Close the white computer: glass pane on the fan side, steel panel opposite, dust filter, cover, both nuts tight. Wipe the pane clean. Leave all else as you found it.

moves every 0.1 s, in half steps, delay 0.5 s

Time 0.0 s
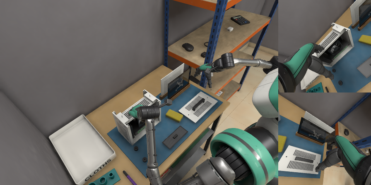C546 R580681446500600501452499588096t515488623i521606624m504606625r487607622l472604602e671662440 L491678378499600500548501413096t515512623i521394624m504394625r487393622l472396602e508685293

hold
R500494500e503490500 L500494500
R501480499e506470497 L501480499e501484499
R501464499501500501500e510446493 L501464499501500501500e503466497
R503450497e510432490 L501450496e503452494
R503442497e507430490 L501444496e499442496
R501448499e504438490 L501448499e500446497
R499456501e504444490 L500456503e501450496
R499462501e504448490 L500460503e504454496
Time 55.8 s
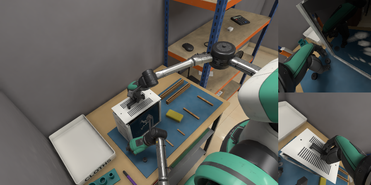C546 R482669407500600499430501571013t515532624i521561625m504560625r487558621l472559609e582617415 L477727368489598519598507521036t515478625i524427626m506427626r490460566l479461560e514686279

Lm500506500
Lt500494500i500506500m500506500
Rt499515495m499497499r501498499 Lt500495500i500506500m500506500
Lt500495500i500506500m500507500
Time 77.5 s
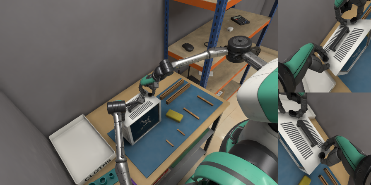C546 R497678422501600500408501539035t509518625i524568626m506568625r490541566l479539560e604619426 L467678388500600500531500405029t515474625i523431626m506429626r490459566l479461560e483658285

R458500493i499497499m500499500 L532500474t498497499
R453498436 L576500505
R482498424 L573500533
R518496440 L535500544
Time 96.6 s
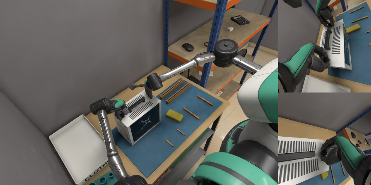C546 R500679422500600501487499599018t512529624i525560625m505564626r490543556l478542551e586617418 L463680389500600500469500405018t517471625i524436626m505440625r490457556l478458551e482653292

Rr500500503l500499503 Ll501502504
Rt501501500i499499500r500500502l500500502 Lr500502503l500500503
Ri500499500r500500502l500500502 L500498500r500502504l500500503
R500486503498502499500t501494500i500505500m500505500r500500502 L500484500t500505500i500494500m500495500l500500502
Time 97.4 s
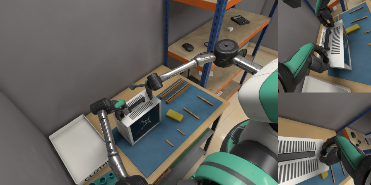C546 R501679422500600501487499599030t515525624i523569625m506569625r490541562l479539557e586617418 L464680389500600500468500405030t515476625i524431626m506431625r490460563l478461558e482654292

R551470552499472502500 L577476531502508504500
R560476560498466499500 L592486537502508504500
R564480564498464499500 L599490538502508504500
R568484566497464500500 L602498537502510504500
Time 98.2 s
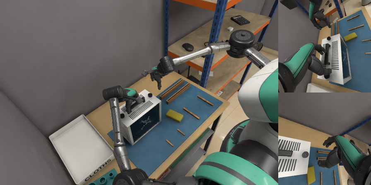C546 R513667434500600500465500594062t515508624i524585626m507585625r490541566l478539559e603612425 L481668396497600501463500407065t515494625i524414626m506414625r490460566l478461559e483652297

R533494533500482500500 L590550533503510502500
R518496519500490500500 L584560531503510502500
L579570528502510504500
L573576526502508504500
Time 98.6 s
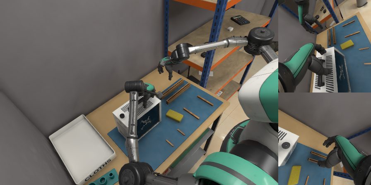C546 R526665448500600500443500582062t515508624i524585626m507585625r490541566l478539559e624612429 L501671404494600503457500410065t515494625i524414626m506414625r490460566l478461559e487654304

R500500500 L566582525503508502500
L562586524503508502500
L561588522502508504500
L551584519502508504500
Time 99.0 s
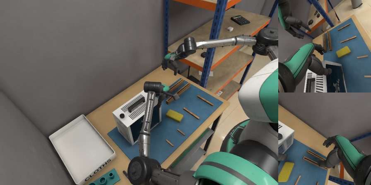C546 R532664454500600500434500575062t515508624i524585626m507585625r490541566l478539559e634614429 L519682411492600504451500413065t515494625i524414626m506414625r490460566l478461559e493659310

L536578515
L519566512502502501500
L505550506
L499530502
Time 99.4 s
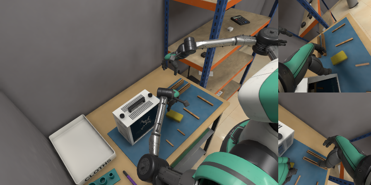C546 R532664454500600500434501575062t515508624i524585626m507585625r490541566l478539559e634614429 L533699416490599506446499416065t515494625i524414626m506414625r490460566l478461559e501665314

L498514499
hold
hold
L500498500
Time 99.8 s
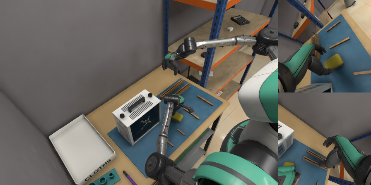C546 R532664454500600500434500575062t515508624i524585626m507585625r490541566l478539559e634614429 L539714419488599507443499418065t515494625i524414626m506414625r490460566l478461559e508670317

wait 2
L493518502501496498500
L487536508503490500500
L487544508503490500500
L491538506500492500500
L493534502500496500500
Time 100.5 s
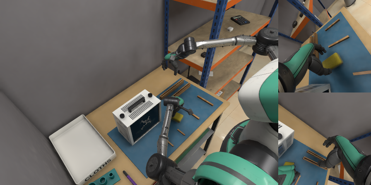C546 R532664454500600500434501575062t515508624i524585626m507585625r490541566l478539559e634614429 L539717419488599507443499418065t515494625i524414626m506414625r490460566l478461559e509671316

L496530502
L497518500
hold
L500500500
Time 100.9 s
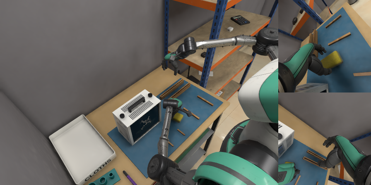C546 R532664454500600500434501575062t515508624i524585626m507585625r490541566l478539559e634614429 L537723421488599508447500415065t515494625i524414626m506414625r490460566l478461559e510672316

Lt500498500i500502500m500503500
Lt500496500i500504500m500505500
Li500504500
Lt500496500i500504500m500505500
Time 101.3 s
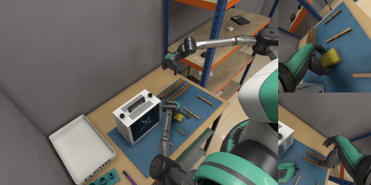C546 R532664454500600500434501575062t515508624i524585626m507585625r490541566l478539559e634614429 L536729421488599507449500414065t515494625i524414626m506414625r490460566l478461559e512673316

Lt500497500i500505500m500505500
Lt500497500i500505500m500505500
Lt500501500i500505500m500499500
Li500506500
Lt500497500i500502500m500502500
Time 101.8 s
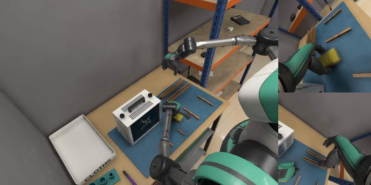C546 R532664454500600500434501575062t515508624i524585626m507585625r490541566l478539559e634614429 L536729421488599508449500414057t515490625i524417626m506418625r490460566l478461559e512673316

Lt501487499i499504499m500507499r500500498l501500499
Lt502479497i499507498m500510498r500500497l501500497
Lt502479497i499509498m500509498r500500497
Lt501479496i499512498m500511497r500500497l500500497
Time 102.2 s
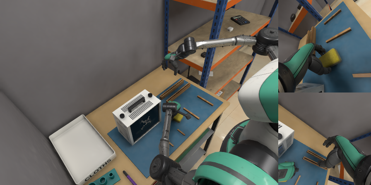C546 R532664454500600500434501575062t515508624i524585626m507585625r490541566l478539559e634614429 L536729421488599508449500414053t515490625i524423626m506420625r490460566l478461559e512673316

Li499512498m500512497r500500497
Lt500481497r500500497l500499498
Lm500510498r500500497l501499498
hold
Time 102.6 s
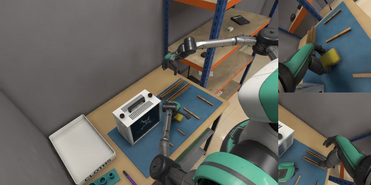C546 R532664454500600500434501575062t515508624i524585626m507585625r490541566l478539559e634614429 L536729421488599508449500414048t515486624i524424625m506423625r490460563l479461557e512673316

Lr500499498l500499498
Lt501481496i499511498m500510497
L500496500
L500476497500500503500t501481496m500510497r499499499l500499499e487492498
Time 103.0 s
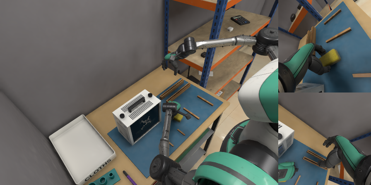C546 R532664454500600500434501575062t515508624i524585626m507585625r490541566l478539559e634614429 L536729421488599508449500414041t515483624i524428625m506427624r490460560l479460554e512673316

L500456493504502505500
L499454482511506516500
L501466468515510526500m499509498r500499499
L502470454521514539500
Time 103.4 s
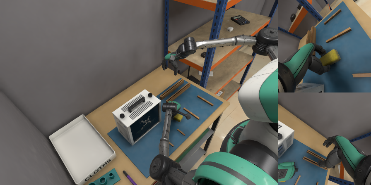C546 R532664454500600500434501575062t515508624i524585626m507585625r490541566l478539559e634614429 L536729421488599508449500414036t515481624i524430625m506428624r491459558l479459552e512673316

L501470446527518548500
L495472441529520555500
L490476444530520556500
L482478448530520556500
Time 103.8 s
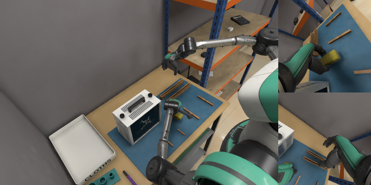C546 R532664454500600500434501575062t515508624i524585626m507585625r490541566l478539559e634614429 L536721419481597513446500416034t515480624i524431625m507430624r490458557l478458551e508672314

L475480453530520556500
L467484460532520557500
L459488464532520557500
L453490469532520557500
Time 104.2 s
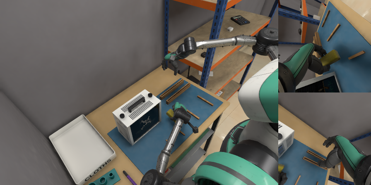C546 R532664454500600500434501575062t515508624i524585626m507585625r490541566l478539559e634614429 L534715409453581534437496423033t515479624i524431625m506430625r490458556l478458551e503674302

L448490473530520556500
L447492477530520553500
L448492483528518549500e495490451
L454496491523514543500e497492468
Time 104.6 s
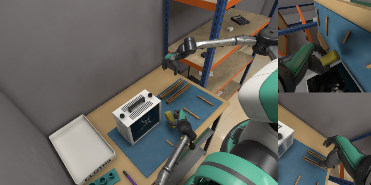C546 R532664454500600500434501575062t515508624i524585626m507585625r490541566l478539559e634614429 L528710401433548557430486430033t515479624i524431625m506430625r490458556l478458551e498675288

L460496500519510532500e498496483
L465498513511506518500e498500499
L469498521504504508500
L481496518
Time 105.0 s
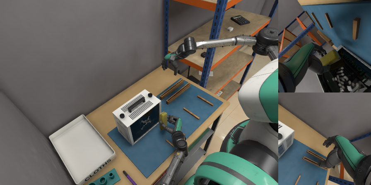C546 R532664454500600500434501575062t515508624i524585626m507585625r490541566l478539559e634614429 L518706396432508573428473436033t515479624i524431625m506430625r490458556l478458551e496674274

hold
hold
hold
hold
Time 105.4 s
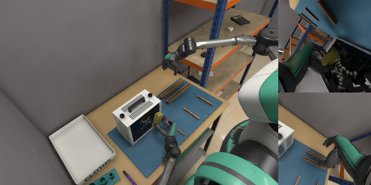C546 R532664454500600500434501575062t515508624i524585626m507585625r490541566l478539559e634614429 L510705397437487577430466437033t515479624i524431625m506430625r490458556l478458551e496673270

hold
L498498503500498500500
L495496506
L496494505
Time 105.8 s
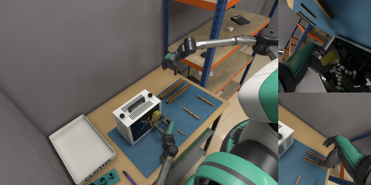C546 R532664454500600500434500575062t515508624i524585626m507585625r490541566l478539559e634614429 L508705398438487577430466438033t515479624i524431625m506430625r490458556l478458551e495672271

L497496498
L479496481
L458496466
L447496454
L445498453
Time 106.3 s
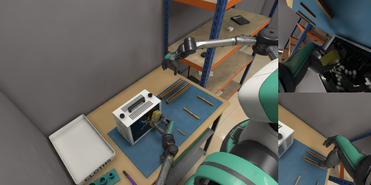C546 R532664454500600500434501575062t515508624i524585626m507585625r490541566l478539559e634614429 L508705399437487577430466437033t515479624i524431625m506430625r490458556l478458551e495672272

L445498453
L447500454t500483496r500499500
L447500454
L452500461
